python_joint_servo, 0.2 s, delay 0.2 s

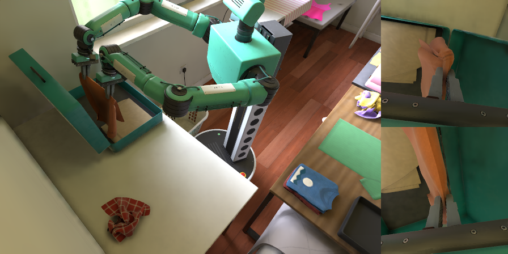R joints 112 29 -117 67 -68 67 -81, 786 -220 1105, 26 12 -96, 87 40 28, 8. L joints 99 3 -90 67 82 -94 -2, 701 -48 1103, 25 12 -96, 87 40 27, 8. Torso joints 654. Base. Camera 690 846 1896, -27 -58 -77, -93 37 5
right.servo_j([1.957, 0.505, -2.037, 1.178, -1.195, 1.173, -1.421])
right.gripper.move(0.008)
left.servo_j([1.731, 0.057, -1.571, 1.177, 1.434, -1.635, -0.033])
left.gripper.move(0.008)
torso.move(0.654)
base.move(0.000, 0.000, 0.000)

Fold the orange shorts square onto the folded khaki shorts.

right.servo_j([1.958, 0.504, -2.037, 1.178, -1.196, 1.172, -1.418])
right.gripper.move(0.006)
left.servo_j([1.731, 0.060, -1.571, 1.181, 1.432, -1.635, -0.033])
left.gripper.move(0.005)
